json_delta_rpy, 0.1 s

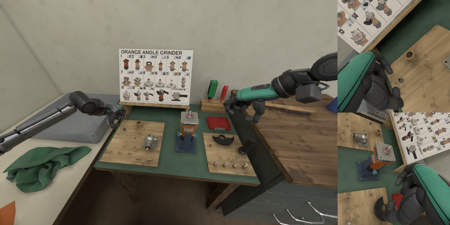R 448 -244 250, 1 -3 -100, 68 73 -1, 20, tips 16 22 106, 17 71 108, 6 44 74, -10 40 66, -21 39 60. L 564 248 109, 0 0 -100, -97 23 0, 18, tips 16 -24 107, 17 -69 108, 6 -43 74, -10 -40 66, -22 -39 60. Base. Head 0 31. Camera 152 0 520, 77 0 -64, 0 -100 0

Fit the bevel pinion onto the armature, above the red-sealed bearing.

{"right": {"position": {"x": -8.6, "y": -15.4, "z": -2.0}, "rotation": {"roll": 0.8, "pitch": 0.0, "yaw": -0.6}}, "left": {"position": {"x": 6.6, "y": 2.0, "z": -9.7}, "rotation": {"roll": -0.1, "pitch": -0.1, "yaw": -0.3}, "thumb": {"thumb_x": 0.9, "thumb_y": -1.1, "thumb_z": -0.2}}}
